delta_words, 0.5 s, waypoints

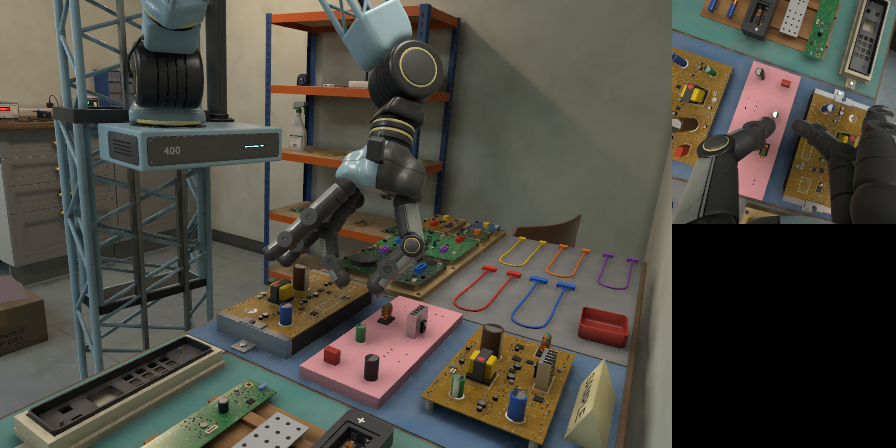R 41 221 582, -19 88 -43, -95 -5 32, 22, tips 0 -24 176, 30 113 167, 0 21 178, -30 114 165. Camera 315, 1 26 97, 100 -5 0

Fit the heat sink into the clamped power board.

R right 79 down 14 away 7 tipnear 6 cw 13 tipleft 3 open 1t500500500i500513489m500500499r500511491
